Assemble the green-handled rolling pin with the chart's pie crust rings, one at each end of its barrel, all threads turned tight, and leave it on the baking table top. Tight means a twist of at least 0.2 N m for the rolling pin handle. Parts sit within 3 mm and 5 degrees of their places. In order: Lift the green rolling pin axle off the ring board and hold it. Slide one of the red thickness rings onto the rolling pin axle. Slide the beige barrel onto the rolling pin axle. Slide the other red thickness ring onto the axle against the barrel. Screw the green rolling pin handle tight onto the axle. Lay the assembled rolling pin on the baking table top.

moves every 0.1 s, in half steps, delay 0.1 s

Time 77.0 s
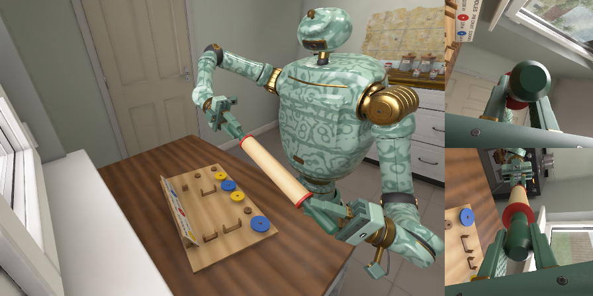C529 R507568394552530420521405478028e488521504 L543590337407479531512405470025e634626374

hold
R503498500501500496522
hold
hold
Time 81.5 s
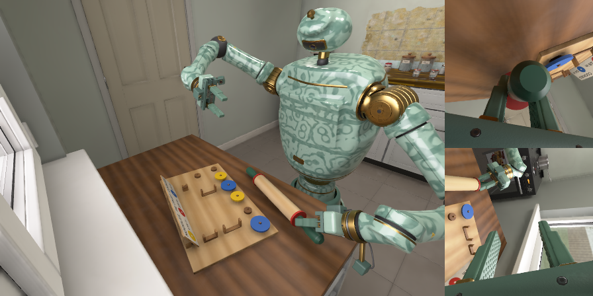C529 R497553410552530420519405477050e494514518 L548621352444557560418450472025e647602341

L503512500520498472500
L501510498519498477500
L502506501515498481500
L502502501510498488500
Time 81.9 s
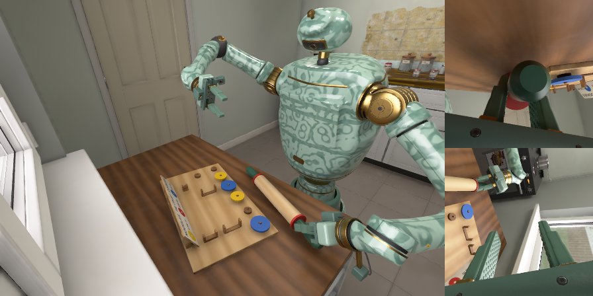C529 R497553410552530420519405477050e494514518 L549625351456559568410472466025e642597336

L502500501508500493500
L502498501507500498500
hold
hold
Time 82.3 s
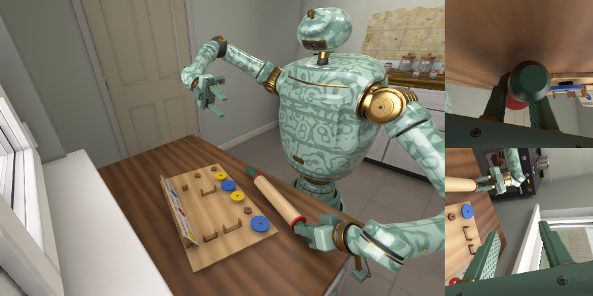C529 R497553410552530420519405477050e494514518 L549626351460559570409480464025e640596335

hold
hold
L500498500502500501513
hold
hold
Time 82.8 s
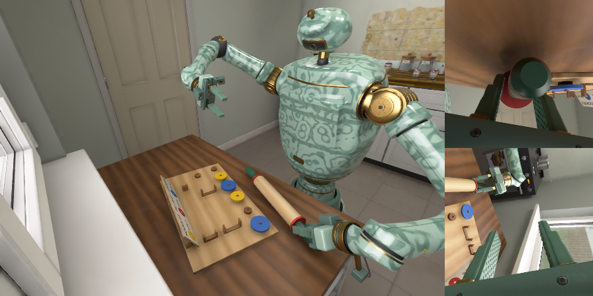C529 R497553410552530420519405477050e494514518 L549625351459559570409480464038e640596335

L502500501
L503494500500500500500
L505484494
L510466485
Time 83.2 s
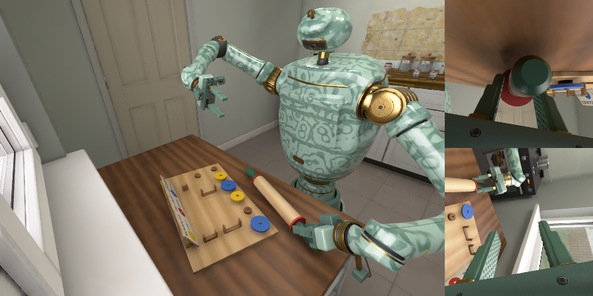C529 R497553410552530420519405477050e494514518 L549625351459558570409480464038e641596335

L519444474
L522428466
L523424465
L519436469
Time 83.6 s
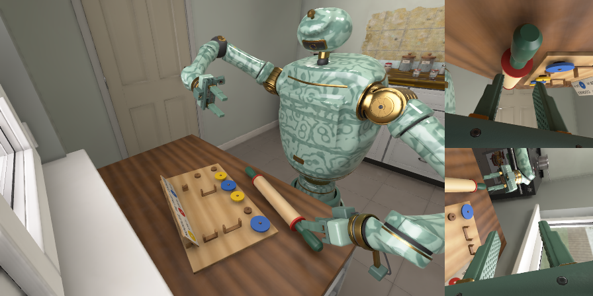C529 R497553410553530420519405477050e494514518 L553612345459559570409480463038e643588331

L513454480
L508474491
hold
L501498498
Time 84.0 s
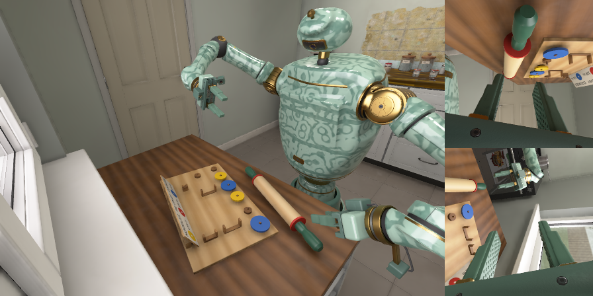C529 R497553410552530420519405477050e494514518 L555604341459559570409480463038e645581328

hold
hold
hold
hold
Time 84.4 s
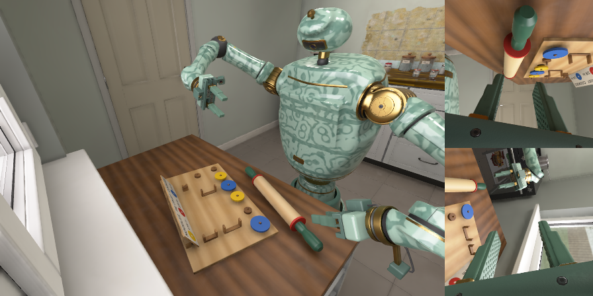C529 R497553410552530420519405477050e494514518 L555604341459558570409480463038e645581328

hold
hold
hold
hold
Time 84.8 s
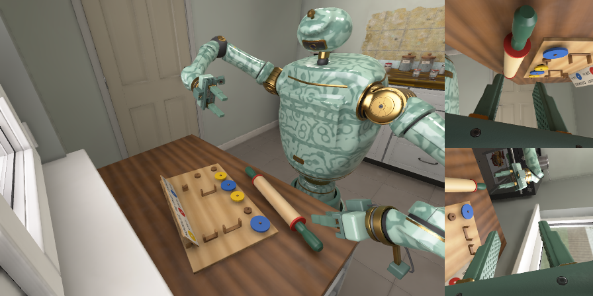C529 R497553410552530420519405477050e494514518 L555604341459558570409480463038e645581328

done
